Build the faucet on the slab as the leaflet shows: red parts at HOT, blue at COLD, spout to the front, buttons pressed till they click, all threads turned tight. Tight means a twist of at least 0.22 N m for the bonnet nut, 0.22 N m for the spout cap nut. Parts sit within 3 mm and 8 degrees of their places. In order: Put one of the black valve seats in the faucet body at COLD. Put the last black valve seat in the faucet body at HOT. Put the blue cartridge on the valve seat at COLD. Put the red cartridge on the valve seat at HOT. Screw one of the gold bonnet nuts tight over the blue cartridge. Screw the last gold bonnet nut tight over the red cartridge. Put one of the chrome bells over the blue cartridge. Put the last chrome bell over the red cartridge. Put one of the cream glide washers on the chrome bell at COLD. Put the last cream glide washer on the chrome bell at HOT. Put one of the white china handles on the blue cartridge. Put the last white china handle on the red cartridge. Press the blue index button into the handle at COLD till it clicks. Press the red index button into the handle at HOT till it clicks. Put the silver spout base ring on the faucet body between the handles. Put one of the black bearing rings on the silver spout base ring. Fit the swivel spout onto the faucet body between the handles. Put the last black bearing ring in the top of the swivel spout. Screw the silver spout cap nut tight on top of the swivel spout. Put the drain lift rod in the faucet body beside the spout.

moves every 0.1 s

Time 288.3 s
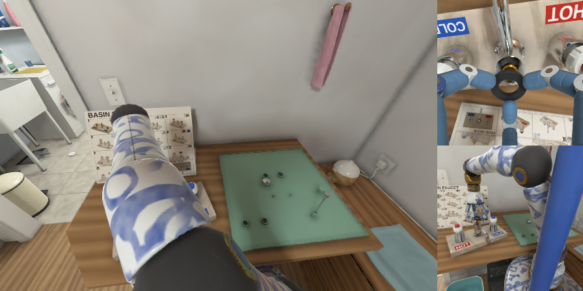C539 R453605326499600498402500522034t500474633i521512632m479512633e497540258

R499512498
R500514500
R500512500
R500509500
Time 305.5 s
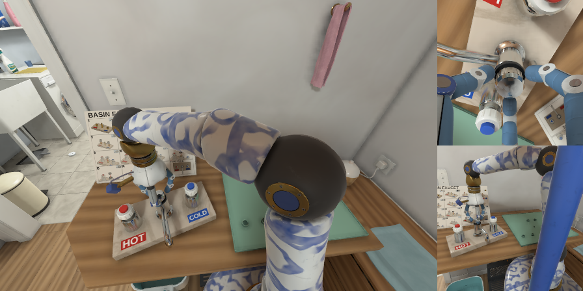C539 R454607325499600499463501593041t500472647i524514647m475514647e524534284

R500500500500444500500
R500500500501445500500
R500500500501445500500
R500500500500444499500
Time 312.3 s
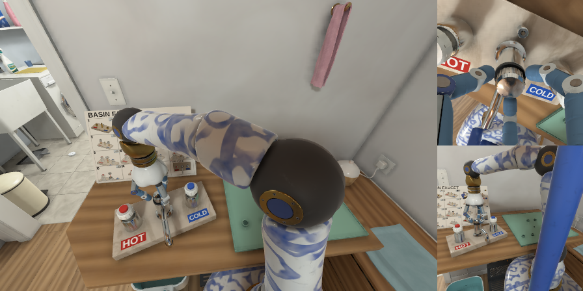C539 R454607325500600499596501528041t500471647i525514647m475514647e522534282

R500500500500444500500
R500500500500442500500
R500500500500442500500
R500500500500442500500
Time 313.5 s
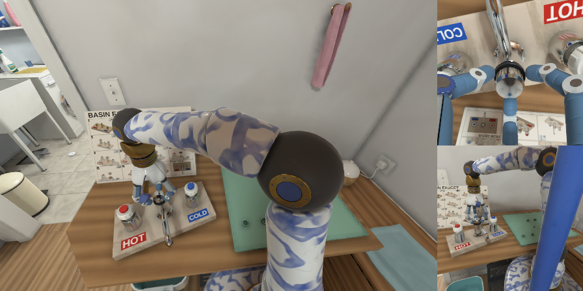C539 R454607325500600498402500518041t500471647i525514647m475514647e525535287

R500500500500442500500e505503510
R500500500500443500500
R501500501500443500500
R500500500500442500500e507504514
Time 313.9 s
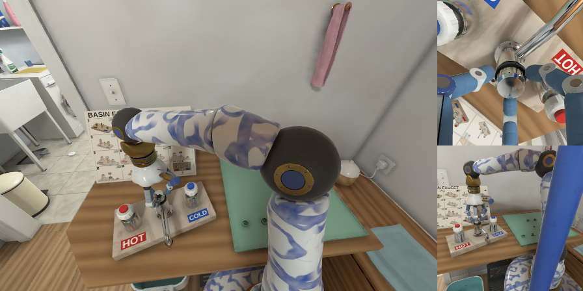C539 R454607325500600498423499436041t500471647i525514647m475514647e527536291

R500500500500443500500
R500500500500443500500
R500500499501442500500
R500500500501445500500e509510523
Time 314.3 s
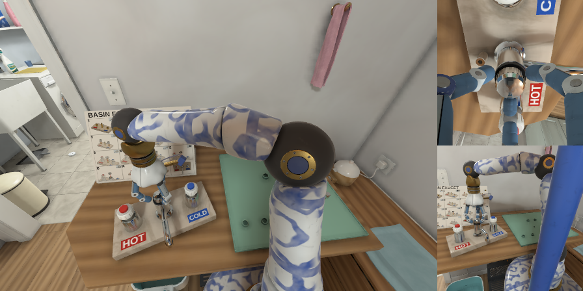C539 R454607325500600499499499400041t500471647i525514647m475514647e530538298

R500500500500459500500
R500500501500474500500t500503500i497499500m503498500
R500500499500487500500t500505500i496497500m505497500
Rt500505500i496497500
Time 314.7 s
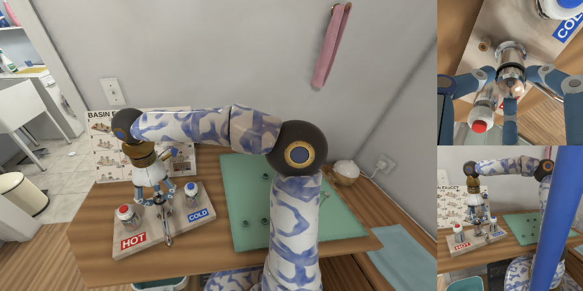C539 R454607325500600499542499409037t500474647i523513647m477513647e533541305

R500500500t500505500i496497500m505497500
R500500500500500500500t500505500i495498500m505497500
Rt500500499i499500500m505497500
Rt500504498i495498498m505498498
R500500500t500509496i489494495m511494494
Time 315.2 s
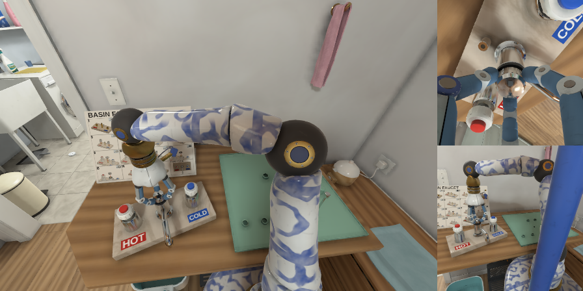C539 R454607325500600499542499409030t500477647i521512647m481511648e533541305

R500500500500503500500t500511496i487493494m512493493
R500500500500517500500
R500499500500533500500
R500499500500545500500
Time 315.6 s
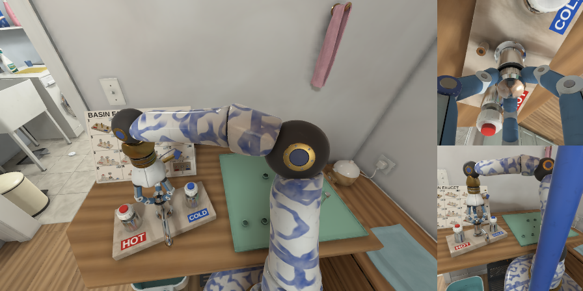C539 R454607325500600499518499402028t500478646i520511647m482511647e532540302

R500499500500553500500t500510496i486493493m513492493
R501499500500556500500t500512495i484492492m514491492
R501499500500557500500t500513494i483492491m516490491
R500499500500557500500
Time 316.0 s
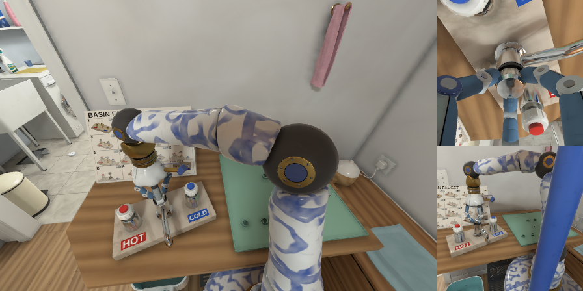C539 R454607325500600499450499414027t500478646i520510646m482511646e528536293

R500499500500557500500i483492492
R500498499500557500500
R500498500500556500500
R500498500500557501500
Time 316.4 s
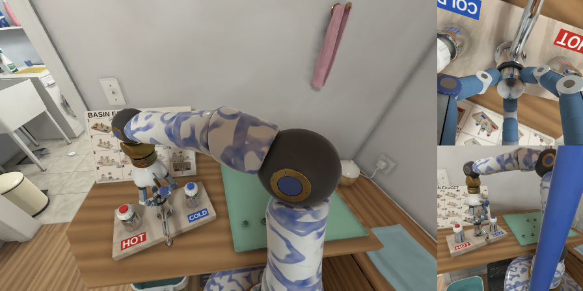C539 R454607325500600498400500492027t500479646i520510646m482511646e525535288

R500498500500557501500
R500498500500557500500
R500498500500557500500
R500498500500557500500t500513495i483493492m515489491
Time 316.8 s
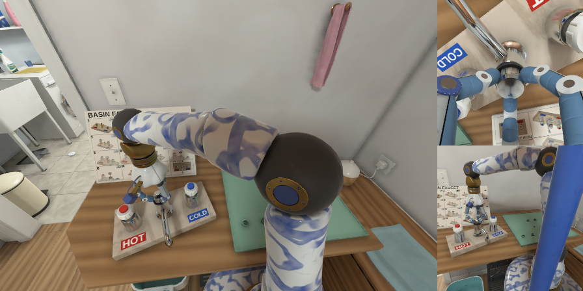C539 R454607325500600498429501570027t500478646i520510646m482511646e524534285

R500498500500556500500
R500498500500557501500
R500498500500557501500
R500498500500557500500
